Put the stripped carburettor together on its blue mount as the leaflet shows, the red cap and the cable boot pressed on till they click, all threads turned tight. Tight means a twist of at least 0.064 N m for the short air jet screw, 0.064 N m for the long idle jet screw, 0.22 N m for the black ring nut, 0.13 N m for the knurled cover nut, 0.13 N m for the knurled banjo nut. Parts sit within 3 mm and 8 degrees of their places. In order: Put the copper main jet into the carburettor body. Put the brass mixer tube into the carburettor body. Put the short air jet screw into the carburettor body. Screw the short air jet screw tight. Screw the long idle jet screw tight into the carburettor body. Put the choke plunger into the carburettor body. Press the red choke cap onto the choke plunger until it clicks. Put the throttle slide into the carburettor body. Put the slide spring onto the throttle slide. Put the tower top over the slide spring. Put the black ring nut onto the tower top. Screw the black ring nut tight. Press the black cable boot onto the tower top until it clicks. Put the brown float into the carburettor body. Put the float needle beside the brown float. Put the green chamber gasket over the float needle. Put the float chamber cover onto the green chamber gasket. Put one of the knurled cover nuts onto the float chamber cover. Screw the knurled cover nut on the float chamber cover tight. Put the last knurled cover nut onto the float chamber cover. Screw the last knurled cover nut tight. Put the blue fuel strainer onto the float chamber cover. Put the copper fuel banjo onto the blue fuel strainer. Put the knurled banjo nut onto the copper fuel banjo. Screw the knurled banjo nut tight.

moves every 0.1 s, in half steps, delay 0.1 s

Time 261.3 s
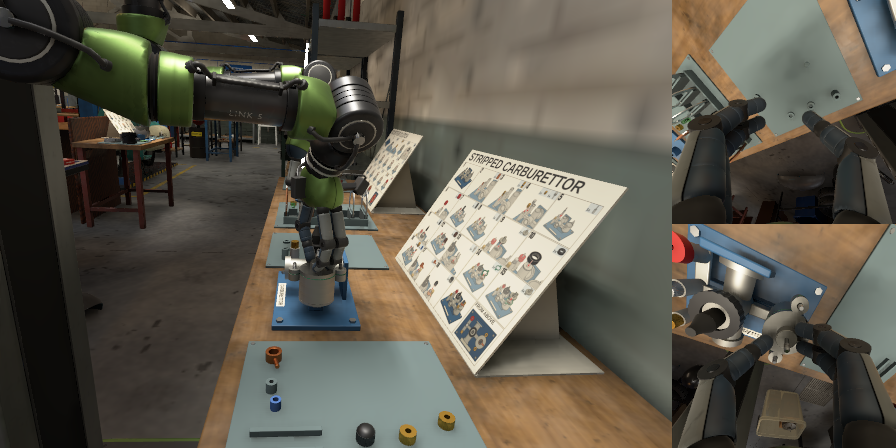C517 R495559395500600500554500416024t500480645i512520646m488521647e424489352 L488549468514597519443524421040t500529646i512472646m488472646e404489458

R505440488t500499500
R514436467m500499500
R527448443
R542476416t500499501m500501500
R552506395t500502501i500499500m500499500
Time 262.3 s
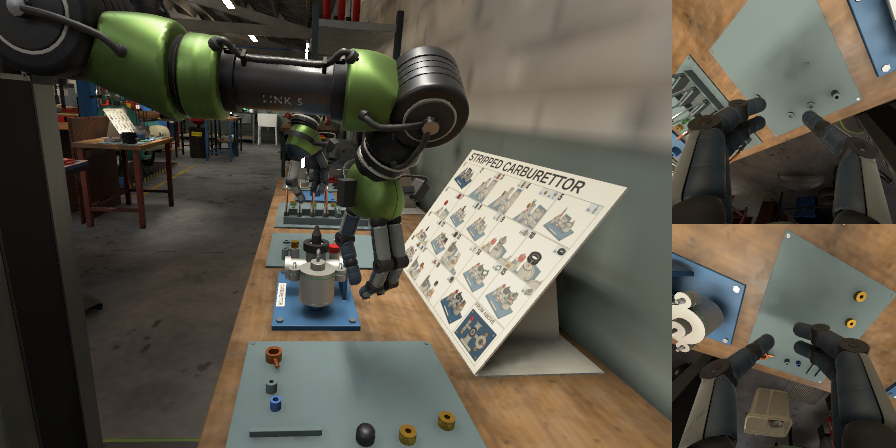C517 R514557358500600501555500417021t500481646i512519646m488518647e439486348 L488549468514597519443524421040t500529646i512472646m488472646e404489458

R554550381498498500500
R544550394
R531552409
R511552433
R496550454498498500500
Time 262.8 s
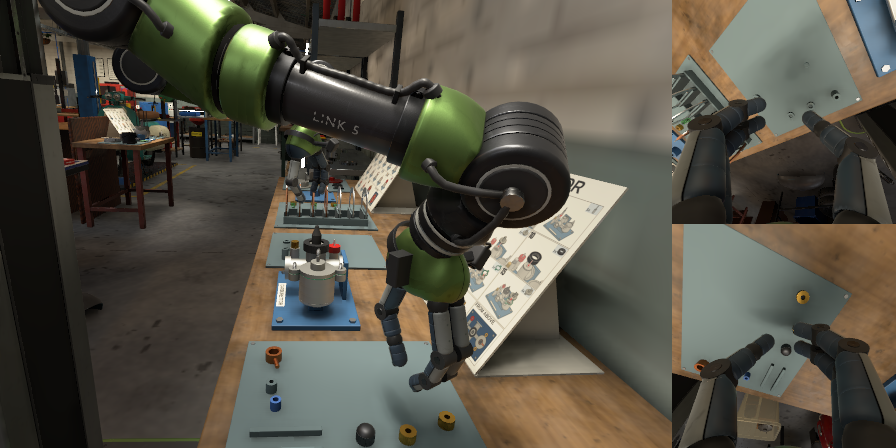C517 R524569335500600500556500417021t500481646i512519646m488518647e457479339 L488549468514597519443524421040t500529646i512472646m488472646e404489458

R489540475
R487528487
R492514496
hold
hold
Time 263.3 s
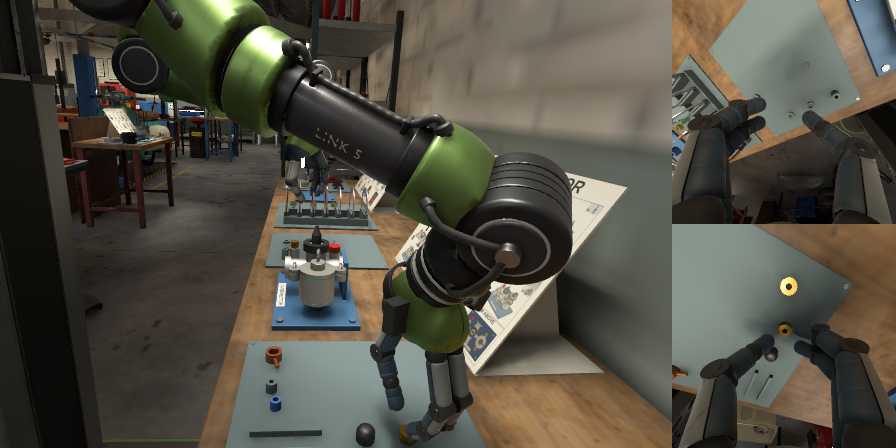C517 R522576332500600500557500418021t500481646i512519646m488518647e460477337 L487549468514597519443524421040t500529646i512472646m488472646e404489458

hold
R498508504
R498520506
R498524504
R500520502
R498514500
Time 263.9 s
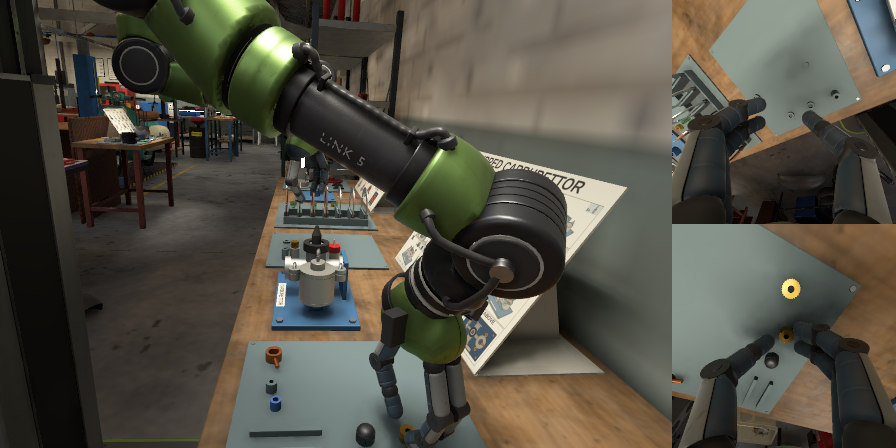C517 R522580332500600500557500418021t500481646i512519646m488518647e464475336 L487549468514597519443524421040t500529646i512472646m488472646e404489458

R498508500
hold
hold
hold
Rt500505500i500496500m500495500
hold
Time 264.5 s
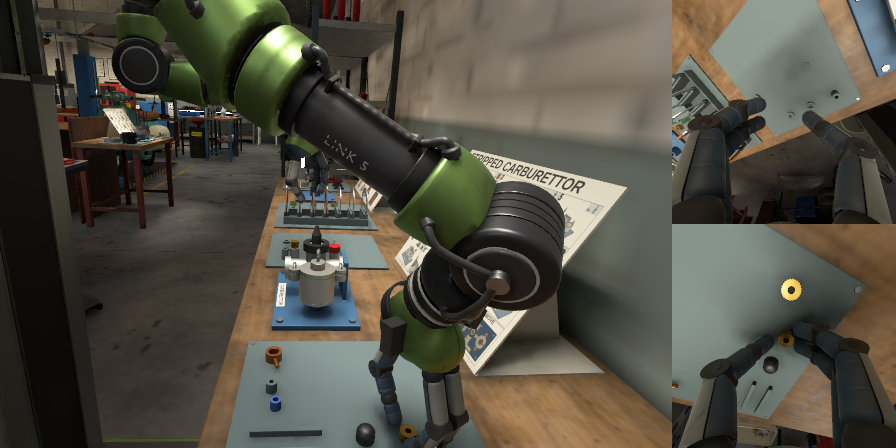C517 R522581332500600500557500418020t500481646i512519646m488518647e465474336 L487549468514597519443524421040t500529646i512472646m488472646e404489458

Rt500505500i500495500m500495500
Rt500505500i500495500m500495500
Rt500503500i500495500m500495500
Rt500500499i500495500m500500499
R498500502t500504498i500498499m500497498
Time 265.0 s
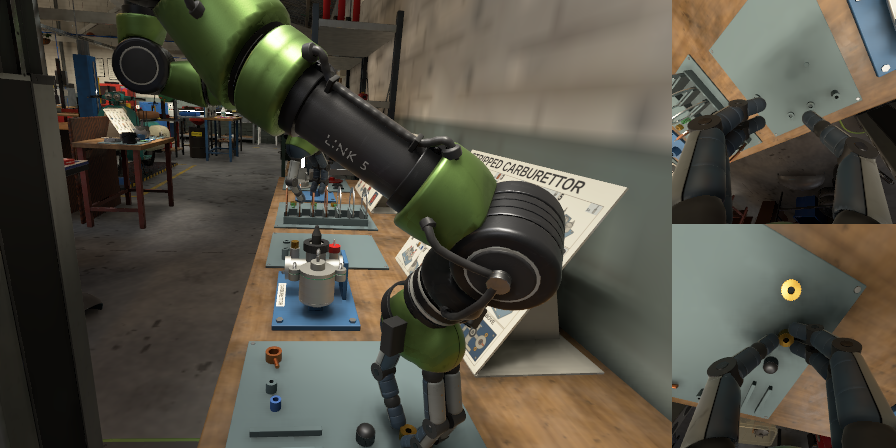C517 R523581332500600500557500418010t500486646i512513647m488513648e465474336 L487549468514597519443524421040t500529646i512472646m488472646e404489458

Rt500508497i500497498m500495498
hold
R498498500
R498494500i500496498
R498486500i500495498m500494498
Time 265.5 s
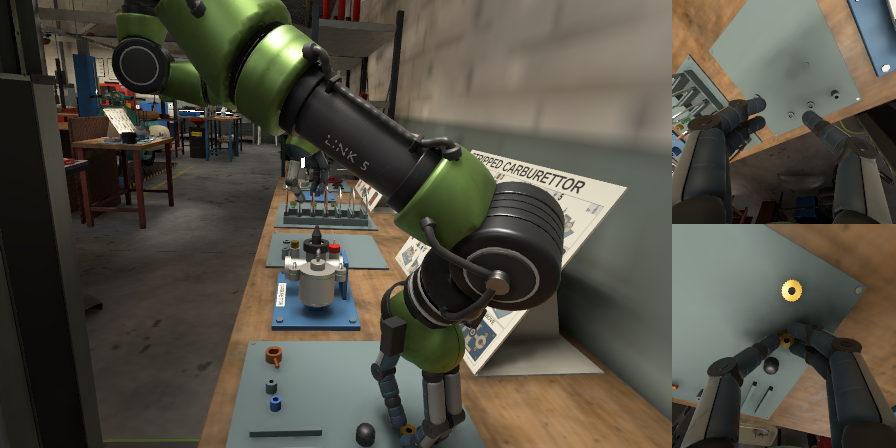C517 R523581332500600500557500418008t500488645i512513646m488513647e465474336 L487549468514597519443524421040t500529646i512472646m488472646e404489458

R498476500
R496468502
R496470502
R496482502
hold
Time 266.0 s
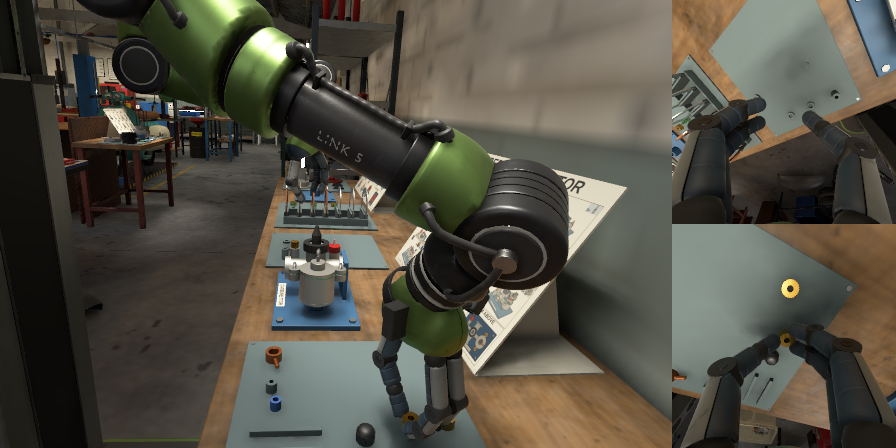C517 R522576332500600500557500418008t500488645i512513646m488513647e459477337 L487549468514597519443524421040t500529646i512472646m488472646e404489458

hold
hold
R493488510
R485476521
R469464550500502498500
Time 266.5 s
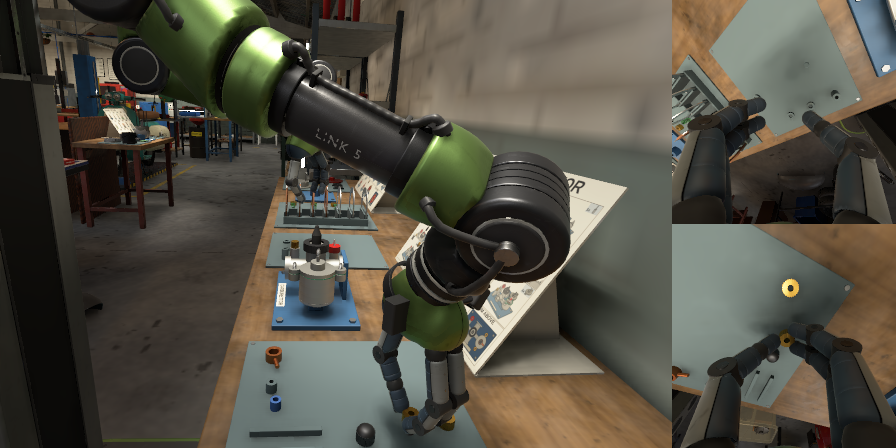C517 R522575333500600500557500418008t500488645i512513646m488513647e457479338 L488549468514597519443524421040t500529646i512472646m488472646e404489458

R454458578
R439458603i500494498m500493497
R432460619498502500500t500507497
R427462624t500508497i500493498m500492497
R425462626
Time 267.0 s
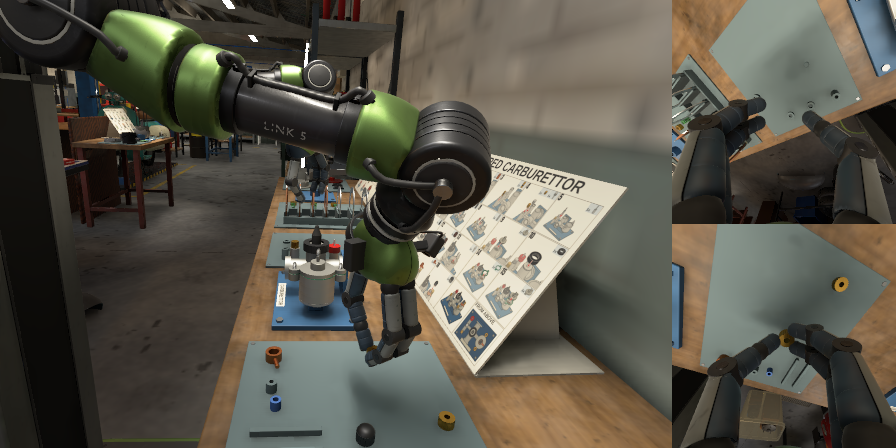C517 R511566353501600498556498417008t500488645i512513646m488512646e435487348 L487549468514597519443524421040t500529646i512472646m488472646e404489458

R425462626500502500500
R427462626
R430464623500502498500
R432468615
R441480597502502500500
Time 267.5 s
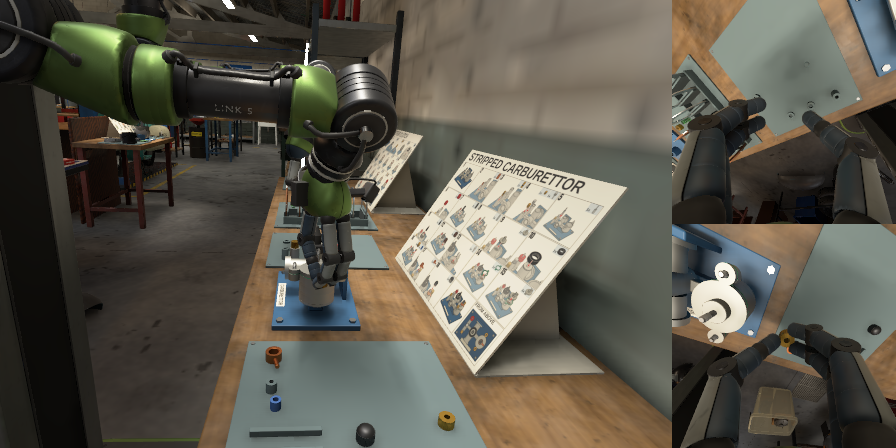C517 R494557381501600497555496416007t500488645i512512646m488512646e418489350 L487549468514597519443524421040t500529646i512472646m488472646e404489458

R454492578502502500500
R471502551
R485508527
R493508510
R496504502
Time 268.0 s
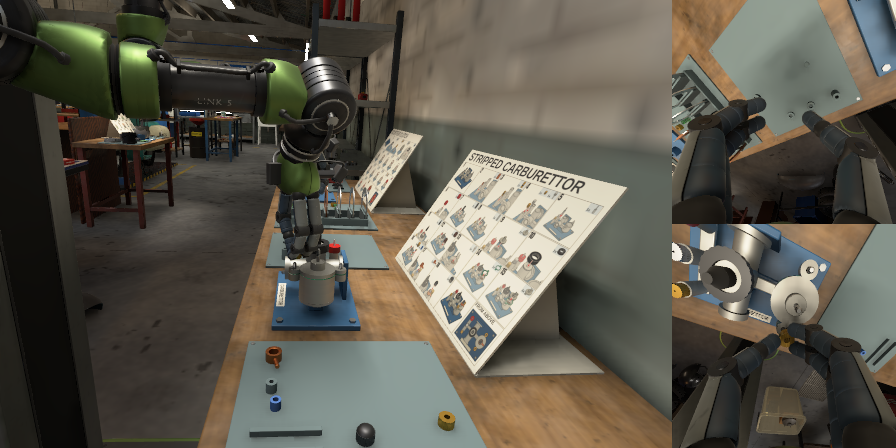C517 R486556395502600497554497416007t500488645i512512646m488512646e416489349 L487549468514597519443524421040t500529646i512472646m488472646e404489458

hold
hold
R498502500
R498504500
R498508500
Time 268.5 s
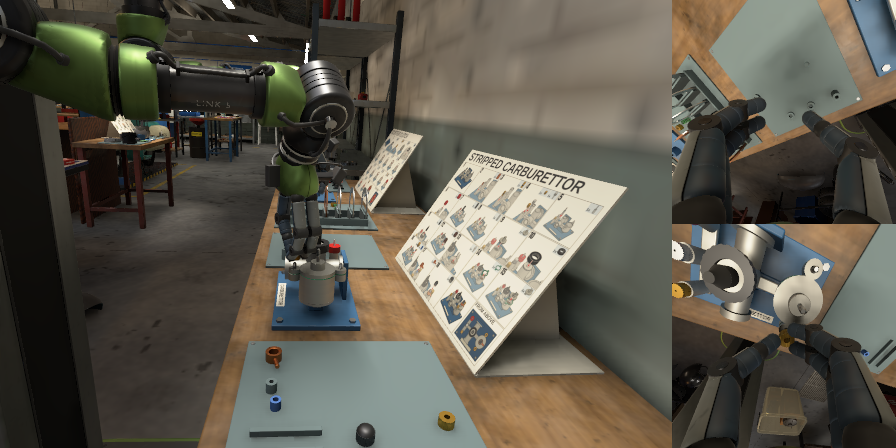C517 R486557395501600497554497416007t500488645i512512646m488512646e416489349 L487549468514597519443524421040t500529646i512472646m488472646e404489458

R498508500
R498506500
hold
hold
hold
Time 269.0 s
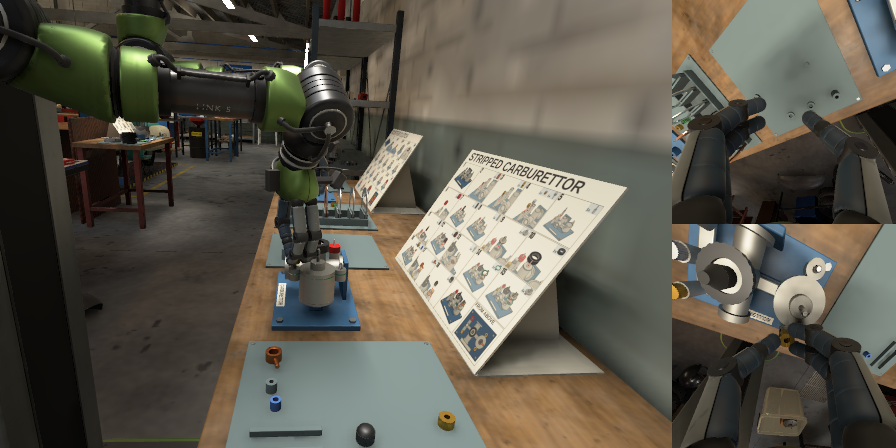C517 R486558395501600497554497416007t500488645i512512646m488512646e416489349 L487549468514597519443524421040t500529646i512472646m488472646e404489458

R498506498502500502500t500511496i500491496m500490497
R498512498506506502500t500511495i500490496m500490496
R500512498506540502500t500511495
R500506498502576500500m500490496
R500500500500600500500
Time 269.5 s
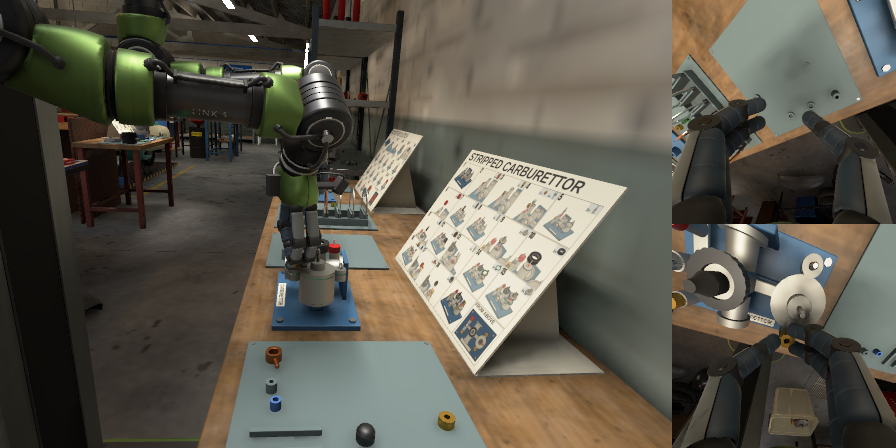C517 R486560395500600500535500406007t500488645i512511646m488511646e413489348 L488549468514597519443524421040t500529646i512472646m488472646e404489458

R500500500500608498500
R500500498500610498500
R500500498500610498500
R500500498500608498500
R498500498502602498500
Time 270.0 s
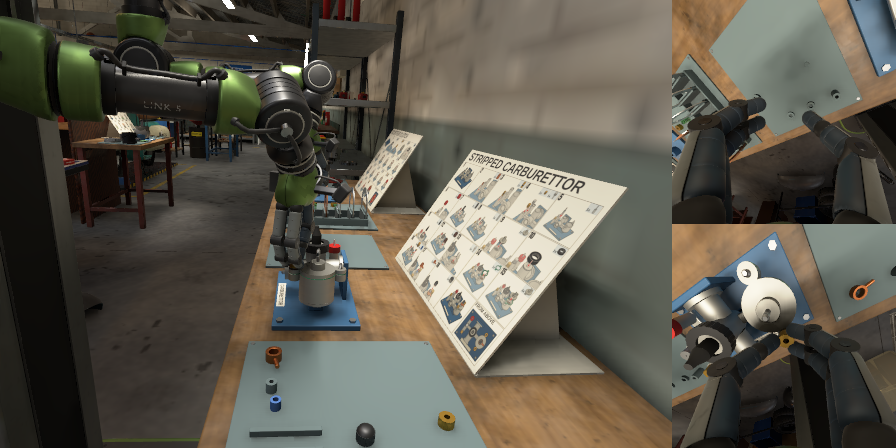C517 R487560395499600499452498412007t500487645i512511646m488511646e403488343 L487549468514597519443523421040t500529646i512472646m488472646e405489458

R498500498505574488500
R496500500505538478500t500510496i500493497m500492497
R494498500501512478500t500504499i500497499m500497499
R496498500501500486500t500499500i500501500m500501500
R496498500496476494500t500498500i500502500m500502500
